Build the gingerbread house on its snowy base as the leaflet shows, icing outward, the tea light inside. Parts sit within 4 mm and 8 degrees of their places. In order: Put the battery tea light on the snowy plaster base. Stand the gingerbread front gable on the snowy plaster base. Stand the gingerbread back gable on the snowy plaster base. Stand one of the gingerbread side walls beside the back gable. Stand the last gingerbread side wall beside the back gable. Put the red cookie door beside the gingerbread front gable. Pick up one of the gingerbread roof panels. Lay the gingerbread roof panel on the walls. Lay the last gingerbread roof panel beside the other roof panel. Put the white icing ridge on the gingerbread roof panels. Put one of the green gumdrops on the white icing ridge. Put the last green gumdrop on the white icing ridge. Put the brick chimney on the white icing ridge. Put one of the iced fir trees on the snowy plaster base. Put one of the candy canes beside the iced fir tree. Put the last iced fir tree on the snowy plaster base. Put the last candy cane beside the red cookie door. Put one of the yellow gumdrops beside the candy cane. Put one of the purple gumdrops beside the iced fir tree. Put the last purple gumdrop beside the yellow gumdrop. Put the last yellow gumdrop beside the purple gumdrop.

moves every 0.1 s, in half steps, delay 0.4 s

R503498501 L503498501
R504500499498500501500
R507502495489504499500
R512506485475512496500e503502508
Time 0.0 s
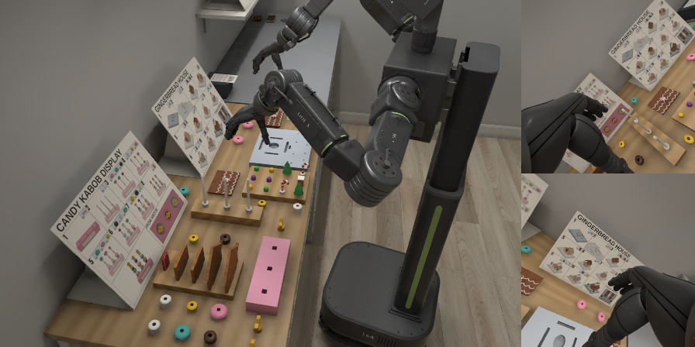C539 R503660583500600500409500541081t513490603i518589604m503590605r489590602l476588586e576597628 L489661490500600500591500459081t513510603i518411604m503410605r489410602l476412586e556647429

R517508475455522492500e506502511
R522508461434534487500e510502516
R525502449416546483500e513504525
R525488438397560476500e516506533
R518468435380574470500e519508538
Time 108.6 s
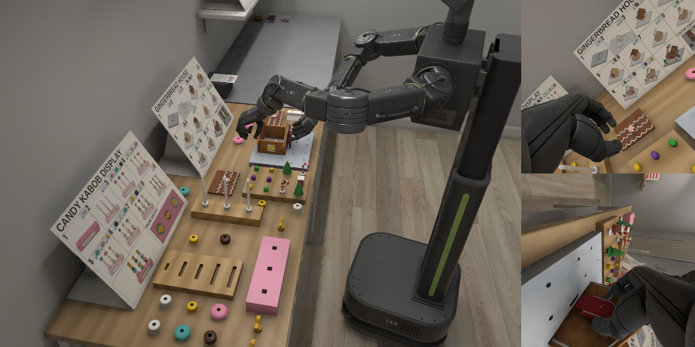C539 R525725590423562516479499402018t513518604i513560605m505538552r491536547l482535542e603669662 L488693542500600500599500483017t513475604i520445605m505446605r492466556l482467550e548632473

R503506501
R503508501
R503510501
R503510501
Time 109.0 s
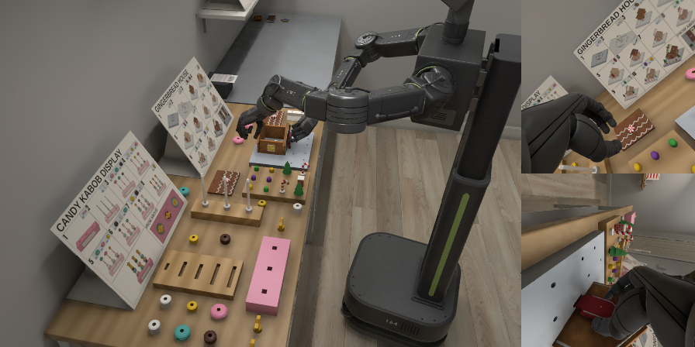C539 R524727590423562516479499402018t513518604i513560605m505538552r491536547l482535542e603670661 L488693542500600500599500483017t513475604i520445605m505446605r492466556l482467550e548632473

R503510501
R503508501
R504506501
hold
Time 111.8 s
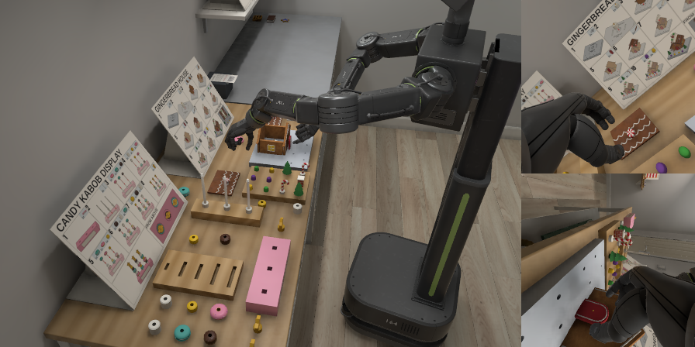C539 R530726589425564517477498403028t512511604i513567605m505537562r491534555l482533548e605671663 L478707543501600500598499481032t513483604i520438605m505439605r492466556l482467550e544636479

R505456587463564473500 L489554499
R501458589463566473500 L498528501501500502500
R497460590462566471500
R496462592462566471500
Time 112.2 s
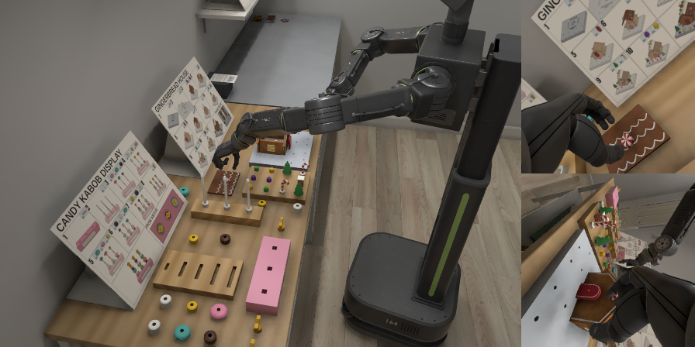C539 R534719600440576525449487415028t512511604i513567605m505537562r491534555l482533549e610668669 L467726543501600500598499479032t513483604i520438605m505439605r492466556l482467550e538644490

R496462592464564470500e520468521
R496464592465564472500e517468518
R495466590465564472500e513472514
R494468587466562474500e510476511
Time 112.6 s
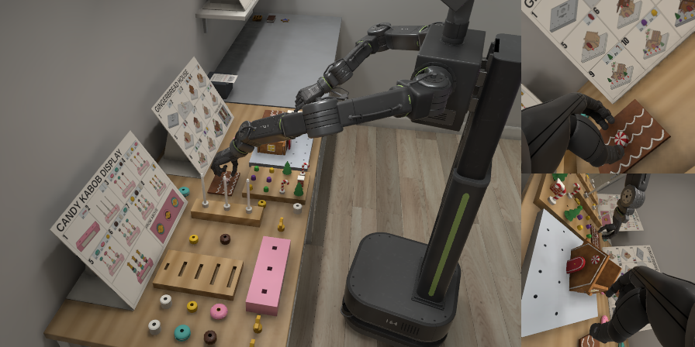C539 R534712615464590524419483445028t512511604i513567605m505537562r491534555l482533550e617665674 L466731543500600500598500479032t513483604i520438605m505439605r492466556l482467550e537649493

R494474576471552476500
R497478558477540483500
R499486539485526488500
hold
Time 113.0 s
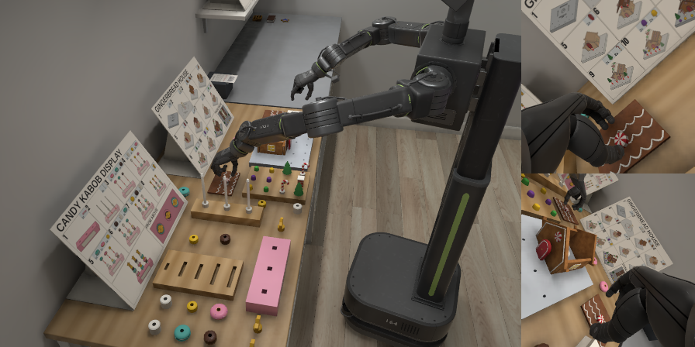C539 R534707631488598512402490483028t512511604i513567605m505537562r491534555l482533550e620660678 L466731543500600500598500479032t513483604i520438605m505439605r492466556l482467550e537649493

hold
hold
hold
hold
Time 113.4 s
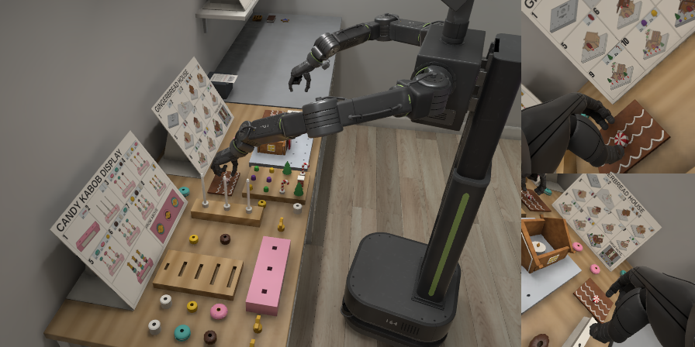C539 R534703640500600500400500507028t512511604i513568605m505537562r491534555l482533550e622658679 L466731543500600500598500479032t513483604i520438605m505439605r492466556l482467550e537649493

hold
R504500499
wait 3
L504506499
L501516497
L501524497
L502526499
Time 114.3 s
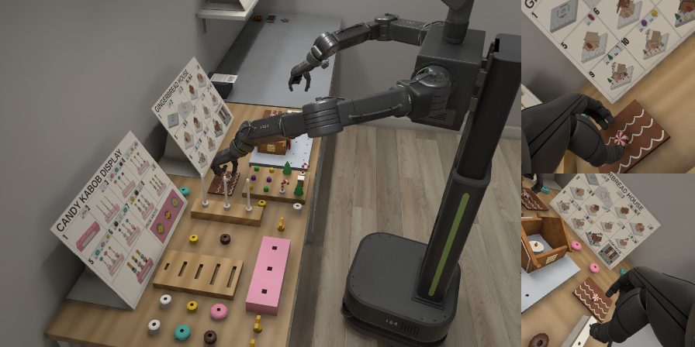C539 R534703640500600500400500507028t512511604i513568605m505537562r491534555l482533550e622657679 L466731543500600500598500479032t513483604i520438605m505439605r492466556l482467550e537649493

L503526501
L503522501
hold
hold
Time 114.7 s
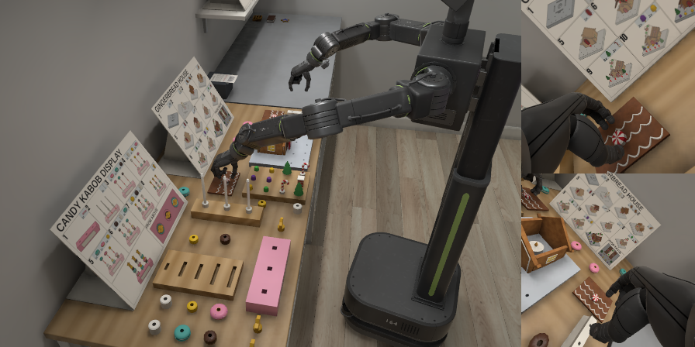C539 R534703640500600500400500507028t512511604i513568605m505537562r491534555l482533550e622657679 L466734543500600500598500479032t513483604i520438605m505439605r492466556l482467550e537650494

hold
hold
Lt500495500i500505500m500505500
Lt500490500i500511500
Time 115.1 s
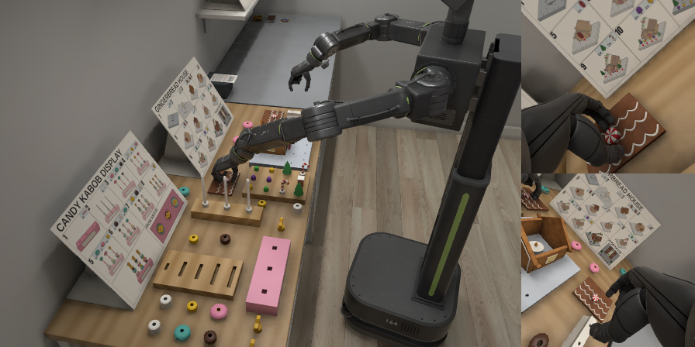C539 R534703640500600500400500507028t512511604i513568605m505537562r491534555l482533550e622657679 L466738543500600500598500479032t513483604i520438605m505439605r492466556l482467550e537653496

Lt500495500m500505500
Lt500496500i500505500m500505500
Lt500502500i499500500m500505500
Lt500496499i499502499m500501499r500500499
Lt501490497i499504498m500502498r500500497l500500498
Lt501491498i500503499m500501499
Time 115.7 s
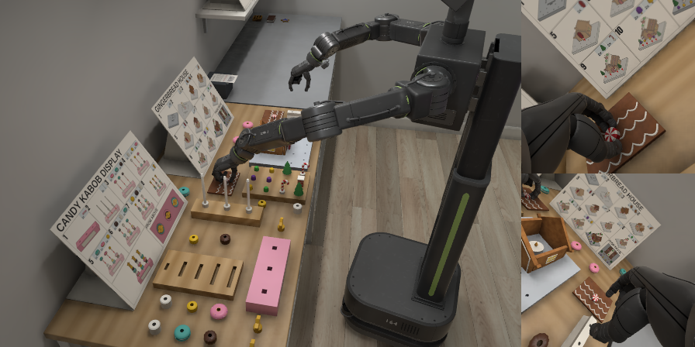C539 R534703640500600500400500507028t512511604i513568605m505537562r491534555l482533550e622657679 L466738543500600500598500479018t513476604i520447605m505444605r492466556l482467550e537653496

L504490499t501492498i500504499m500503499l501500498
L504476499t501491498i499505499m500504499r500500498l501500498
L510454505503508503500t501490497i499506498m500505498r500500498e507488472
L520432514509520507500i499506498m500506498r500500498l500500498e513480453
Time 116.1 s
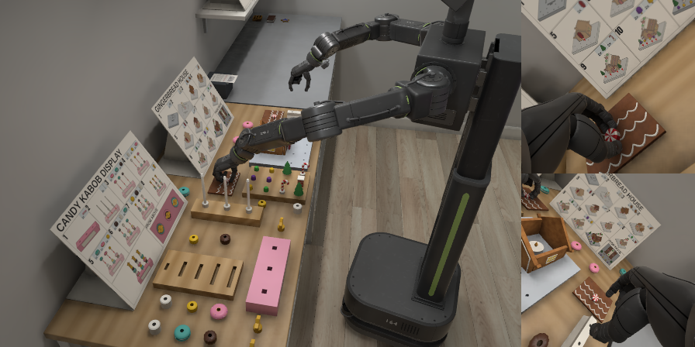C539 R534703640500600500400500507028t512511604i513568605m505537562r491534555l482533550e622657679 L466738543500600500598500479016t513476604i520448605m505446605r492466555l482467549e537653496

R502498499 L538418529517538511500t501489497r500500498l500500498e521470438
L555414542524556515500t501488496i499507498m500507497r500500498e524466435
L564422552529566517500t501486496i499508498r500500498l500500498e524470441
L565436554529566517500t501484495m500508497r500499498l500499498
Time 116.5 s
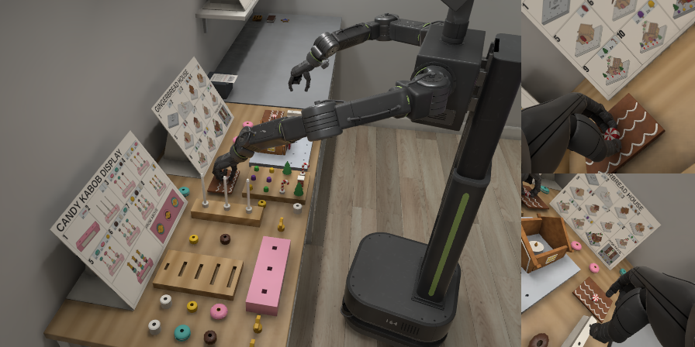C539 R534703640500600500400500507028t512511604i513568605m505537562r491534555l482533550e622657679 L466735543500600500598500478015t513474604i520448605m505445605r492467552l483467547e537652494

Re497500499 L562450551529562516500e512474475
L554462545524554515500i498508497
L545470537522546514500t502484495m500509497r499499499l500499499
L540474535519540512500
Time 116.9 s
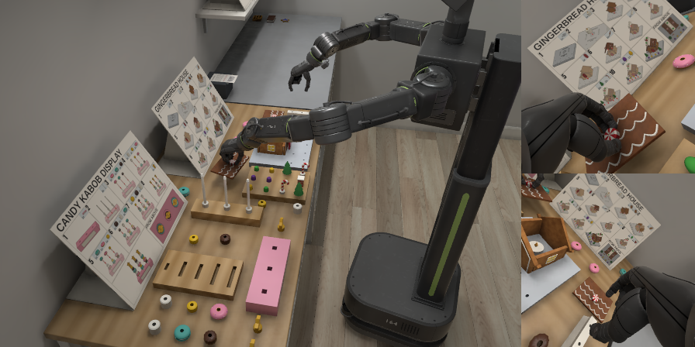C539 R534703640500600500400500507028t512511604i513568605m505537562r491534555l482533550e622657679 L474721549494599513587512453014t513474604i520449605m505446605r492467549l482467545e541646482

L538474531518538511500
L547472539522548514500
L559470549527562518500r500499499
L566468557532572521500
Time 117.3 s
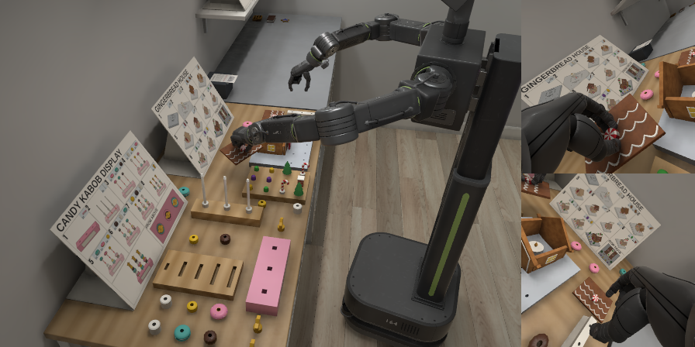C539 R534703640500600500400500507028t512511604i513568605m505537562r491534555l482533550e622657679 L482714558492595529566527430014t513474604i520450605m505446605r492466548l482466543e544645477

L570470561535576522500
L568478561535574522500
L565490560532570521500e493574566
L550510546525554517500e497570565
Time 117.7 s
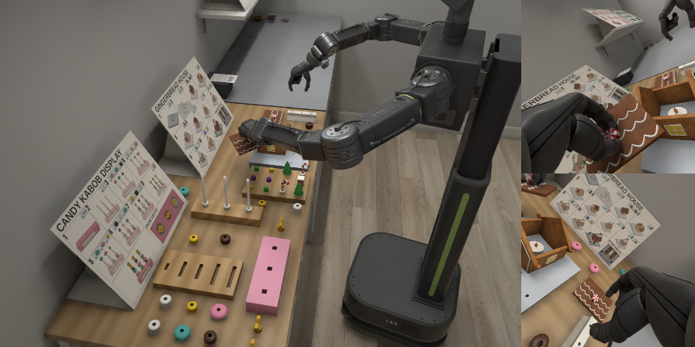C539 R534703640500600500400500507028t512511604i513568605m505537562r491534555l482533550e622657679 L490709565495591542542540418014t513474604i520450605m506446605r491465547l482465543e548659474

L533530529516536509500
L517530513
L508518506503506501500
hold
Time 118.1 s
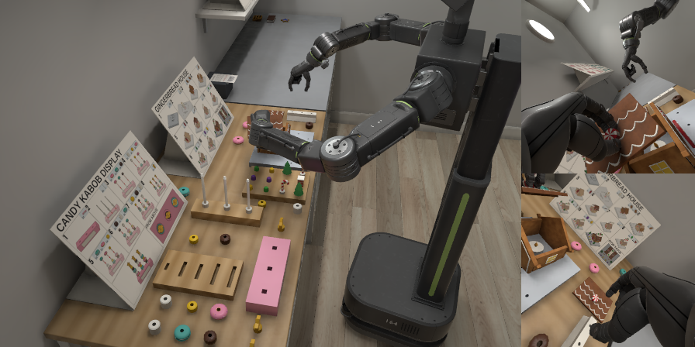C539 R534703640500600500400500507028t512511604i513568605m505537562r491534555l482533550e622657679 L502705575507581559499559419014t513474604i520450605m506446605r491464547l482465542e548672480

hold
hold
L502500499
L504504499502498499500
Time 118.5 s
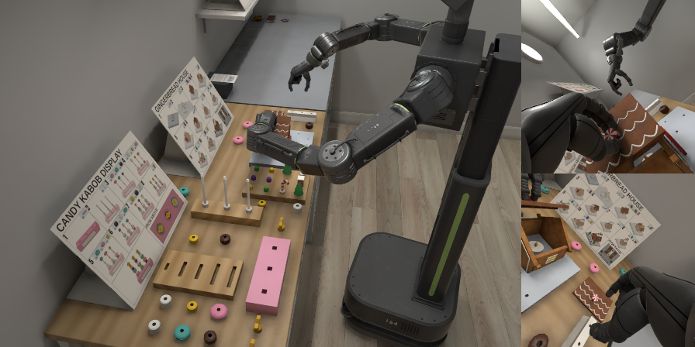C539 R534703640500600500400500507028t512511604i513568605m505537562r491534555l482533550e622657679 L506709579513577563485564425014t513474604i520450605m506446605r491464547l482465542e548679486

L503510497503498497500
L503512497
L502514499
L502514499t503483494
L503512501
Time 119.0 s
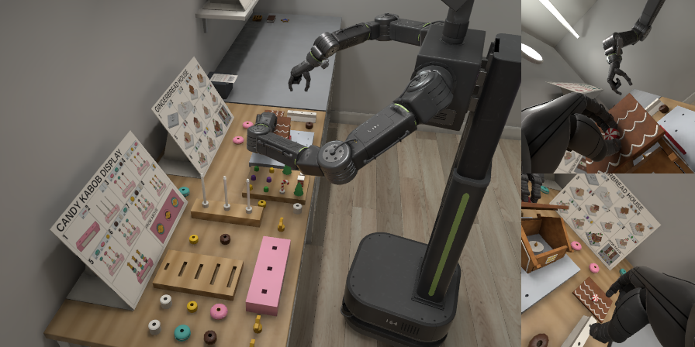C539 R534703640500600500400500507028t512511604i513568605m505537562r491534555l482533550e622657679 L506710579513577563485564425014t513474604i520450605m506446605r491464547l482465542e549680487

L503512501
L503510503
L503510503
L504508505
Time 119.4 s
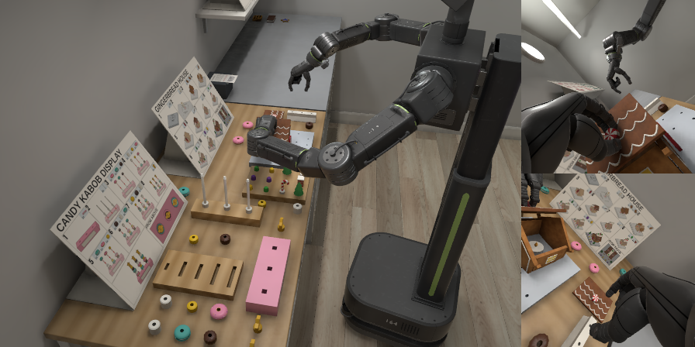C539 R534703640500600500400500507028t512511604i513568605m505537562r491534555l482533550e622657679 L506713579514576564486565425014t513474604i520450605m506446605r491464547l482465542e549681487

L504508505
hold
L502504499
hold
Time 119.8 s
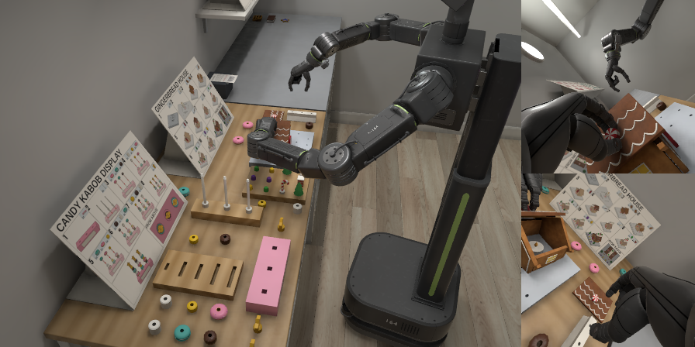C539 R534703640500600500400500507028t512511604i513568605m505537562r491534555l482533550e622657679 L506715580513576564486565425014t514474604i520450605m506446605r491464547l482465542e549682488

hold
hold
hold
hold
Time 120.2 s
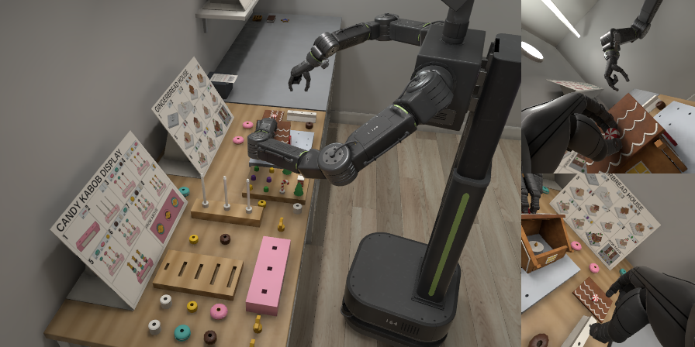C539 R534703640500600500400500507028t512511604i513568605m505537562r491534555l482533550e622657679 L506716580513576564486565425014t514474604i520450605m506446605r491464547l482465542e550683489

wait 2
L502500499t501489497i499505499m499506498
Lt500497500i500501500m500501500
L503502501t500501500i500499500m500499500
Lt500501500i500499500m500499500
L503502501t500502500i500498500m500498500
Lt500503500i500498500m500498500
Lt500507500i500493500m500494500r500500501l500500501
L503500501t500508500i499492499m500494499r500501503l500502504
Lt499509500i499492499m500494499r500502506l500501503
Lt499507500i499497500m500498500r500500504l501501505
Lt499506501i500500501m500501501r500500502
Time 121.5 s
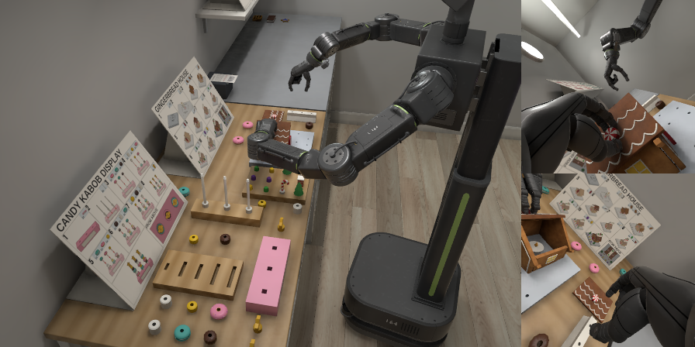C539 R534703640500600500400500507028t512511604i513568605m505537562r491534555l482533550e622657679 L506716580513576564486565425018t513476604i521446605m505444605r491464547l482465542e550683489

Lr500500502l501501503
Lt499501501r500501504l500500502
Lt500494499i500503499m500502499r500501503l500500501
Lt501486497i500506498m500506498r500500499l500500499
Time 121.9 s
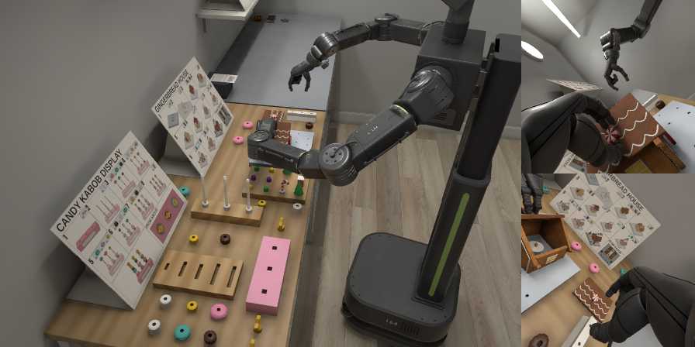C539 R534703640500600500400500507028t512511604i513568605m505537562r491534555l482533550e622657679 L506716580513576564486565425033t513483604i520438605m505437605r492466552l482466546e550683489

Lt500498500i500499500m500501500r500500501l500500501
Rt500499500i500501500 Li500498501m500498501r500500501l500500501
Rt500495501i501507501m500501510 Lt499506502i500497501m500497501
Rt500487501i504512501m499511528 Lt500506501
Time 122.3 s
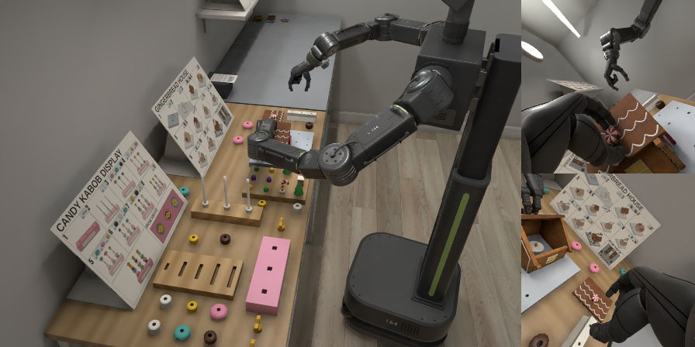C539 R534703640500600500400500507028t512511604i513568605m505537562r491534555l482533550e622657679 L506716580513576564486565425032t513484605i520440605m505439605r492466555l482467550e550683489

Rt501482499i506517499m499535539 Lt500505501
Rt501484498i505515498m500546531
Ri504509498m501537514 Lt500504501
Rt500496499m501523502
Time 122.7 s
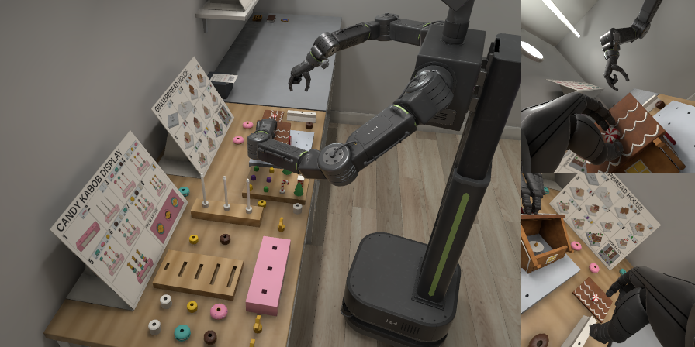C539 R534703640500600500400500507031t512510605i513570606m505536565r491534555l482533550e622657679 L506716580513576564486565425027t513479604i520440605m505440605r492466556l482467550e550683489

Ri501501500
hold
R492508503500506500500t500505501i500491501m500494499 L501496497t499502500
R474520509500514500500t500511501i500488501m500488499 L501486489
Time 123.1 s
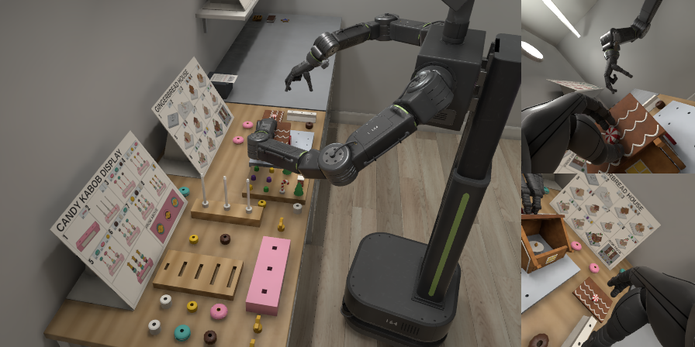C539 R534703640500600500400500507081t513490604i519588604m504579606r491534555l482533550e622657679 L506716580513576564486565425030t513482605i520440605m505440605r492466556l482467550e550683489

R445544519500526500500t500512501i500488500m500489500 L497474478496496501500
R418568526500536500500t500512500i500489500m500488500 L494462464485490501500t500498499
R403590531501544502500t500511500i500488500m500488500 L487458450470482500500
R399602533501546502500t500512500i500488500m500488500 L478456438455474499500
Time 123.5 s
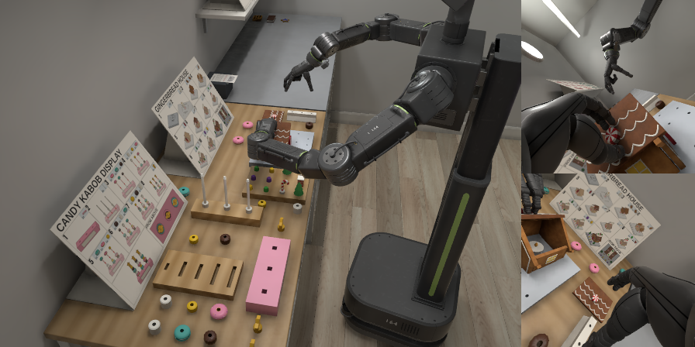C539 R533704640500600500400500508081t513491604i520587605m505588606r491534555l482533550e621657679 L506716580513576564486565425031t513483605i520440605m505440605r492466556l482467550e550683489

R418602526501538502500t500502500i500499500m500498500e428544421 L471458428444466498500e491404442
R451588517501526502500t500506500i500498500m500498500 L466464427438462498500e491402455
R478562510t500501500i500497500m500498500 L467470429438460498500
R495534504t500504500i500495500m500495500 L469476435440462497500
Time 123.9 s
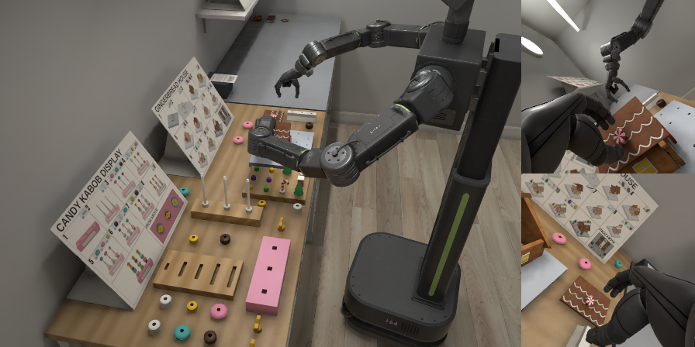C539 R521714645501600499404501526052t513506605i520570605m505571605r491534555l482533550e612663672 L505711575510581558490559420031t512483604i520440605m505440605r492466556l482467550e550678483

Rt500501500i500499500m500498500 L470480445447466499500
Rt500507499i500497499m500498499 L477486457458474500500
Rt500502500i500499500m500498500 L485492474472482499500
Rt500502500i500498500 L494496487
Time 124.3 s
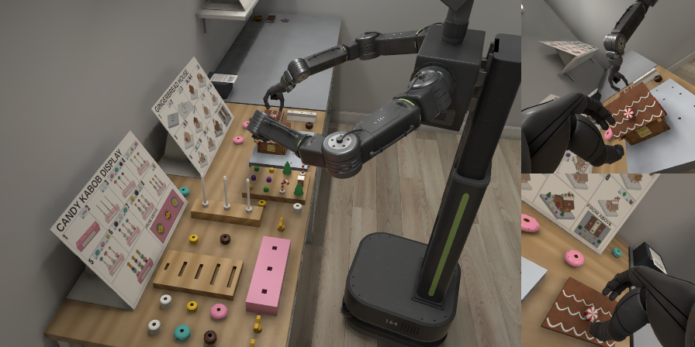C539 R510729648501600499410501543040t513513605i520565605m505566605r491534555l482533550e603669661 L498706561502596529509528405030t512482604i520440605m505440605r492466556l482467550e548662474

Rt500507499i499496500m500496500r500500499l500500499
Rt500501500i500501500m501500500r500500501l500500501 L502498499498500501500
Rt500499500i500502500r500500501
hold
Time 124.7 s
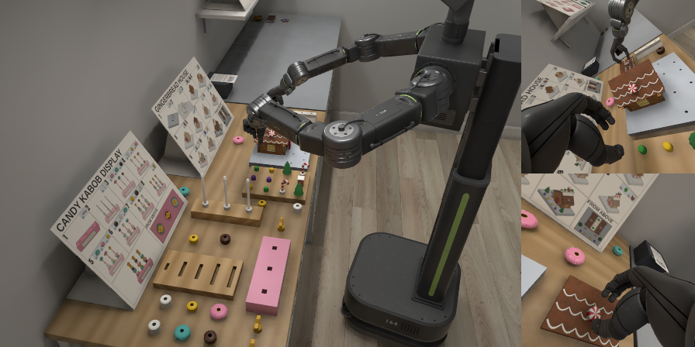C539 R510731648500600500410500543032t513517604i520561605m505562605r491534555l482533550e602670660 L494704552500600503525503403030t512482604i520440605m505440605r492466556l482467550e547655473

R504504501
R506512500
R506520500
R504526501501500502500
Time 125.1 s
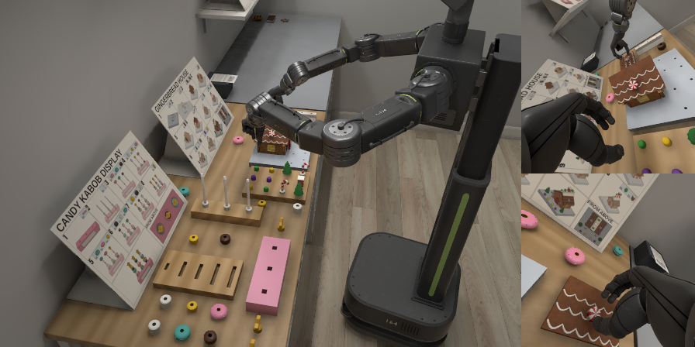C539 R510731648500600500410500543029t513519604i520561605m506561605r491534556l482533550e602670661 L493703552500600500527500404030t512482604i520440605m505440605r492466556l482467550e547655473

R504526501
R503524503
R503518501
hold
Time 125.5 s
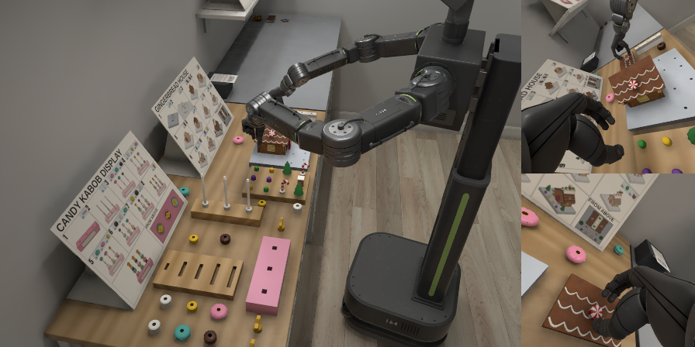C539 R510733648500600500410500543031t513518604i520562605m506562605r491534556l482533551e602671660 L493703552500600500527500404030t512482604i520440605m505440605r492466556l482467550e547655473

hold
R504500501
hold
hold
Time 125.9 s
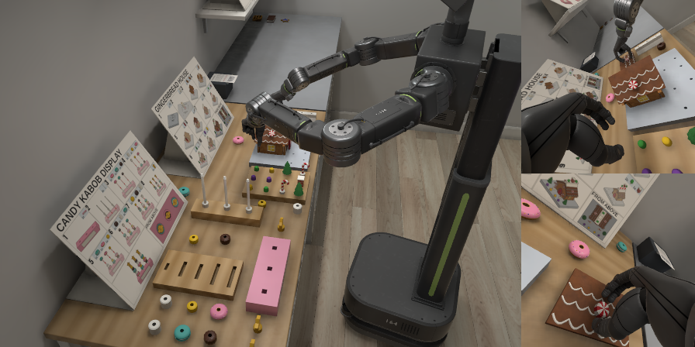C539 R510737648500600500410500543031t513518604i520562605m506562605r491534556l482533551e602673659 L493704552500600500527500404030t512482604i520440605m505440605r492466556l482467550e547655473

R503498501t500505500i500495500m500495500
Rt500510500i500489500m500489500
Rt500504500i500498500m499498500r500500499l501500499
Rt501511497i499495498m499495498r500500497l501500498
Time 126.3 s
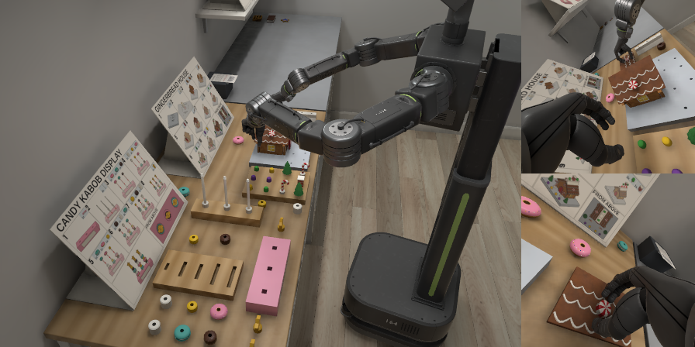C539 R510738648500600500410500543031t513518604i520562605m506562605r491534556l482533551e603674659 L493704552500600500527500404030t512482604i520440605m505440605r492466556l482467550e547655473

Rt501516495i499494498m499493497
Rt501516495i499492498m500492497l501500498
R502490499r500500498l500500498
R502476499r500500498
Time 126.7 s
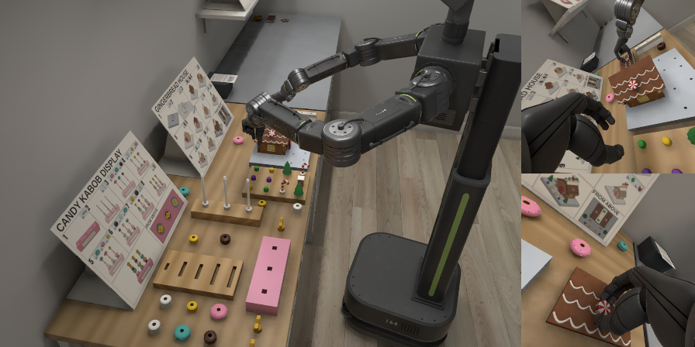C539 R510738648500600500410500543019t513524604i520555605m505556605r491534555l482533550e603674659 L493704552500600500527500404030t512482604i520440605m505440605r492466556l482467550e547655473

R504454494497492503500i499492498m500493497r500500498l500500498
R505432484494478508500r500500498
R506418468489460517500
R506414451483444525500i499493498r500500498l500501498e537472546
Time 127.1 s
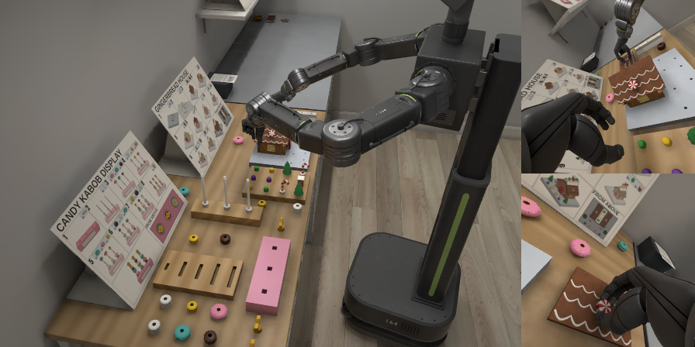C539 R510737648500600500410500543015t513527604i520554605m505554604r492534552l482533547e603674659 L493704552500600500527500404030t512482604i520440605m505440605r492466556l482467550e547655473

R508420438478432529500e536474543
R510430431477426531500e531478534
R509440429478424533500r500501498l500501499
R507448430476424534500 L503498501
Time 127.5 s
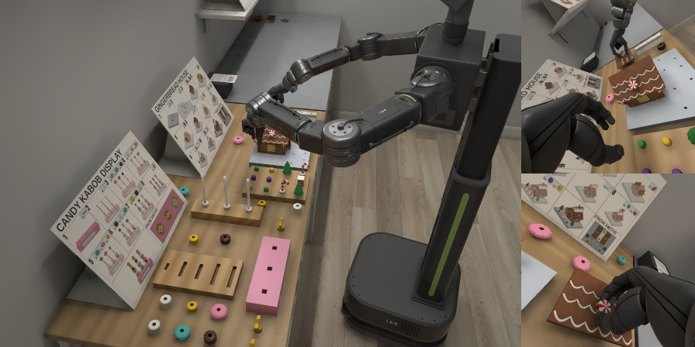C539 R510726645494600496405496530015t513527604i520554605m505554604r492534550l482533546e605670664 L493704552500600500527500404030t512482604i520440605m505440605r492466556l482467550e547655473

R506454430476424534500
R502458432476426534500
R503462429476424534500
R503468429476424534500
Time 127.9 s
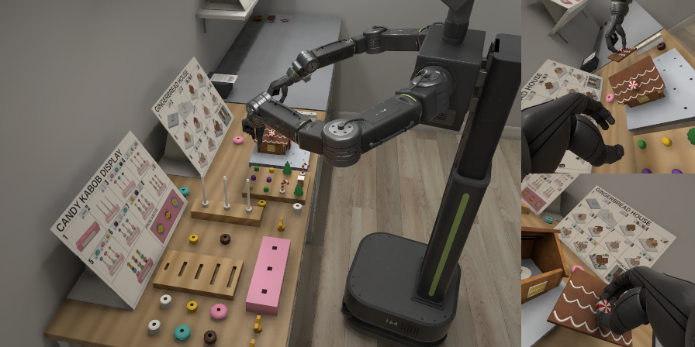C539 R511715632482596478403480489015t513527604i520554605m505554604r492534548l482535544e611667670 L493703552500600500527500404030t512482604i520440605m505440605r492466556l482467550e547655473

R505476428474424534500
R504486431476428534500
R503502442480440528500
R503522461488460519500
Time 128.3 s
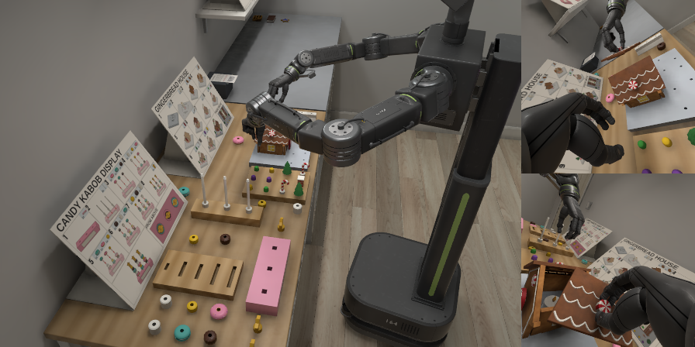C539 R511708620480588457422459453015t513527604i520554605m505554604r492535548l482535543e610673667 L493703552500600500527500404030t512482604i520440605m505440605r492466556l482467550e547655474

R505530479493480511500
R506522494498492505500
hold
hold
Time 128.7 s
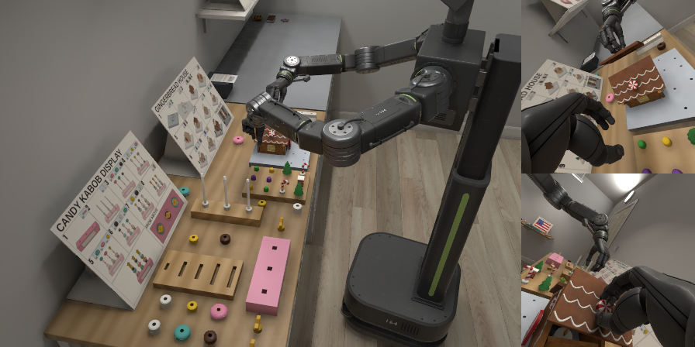C539 R511706608486578439454440434015t513527604i520554605m505554604r492535548l482535543e601680652 L493704552500600500527500404030t512482604i520440605m505440605r492466556l482467550e547655474

hold
hold
R503500501499500498500
R501504504499496496500
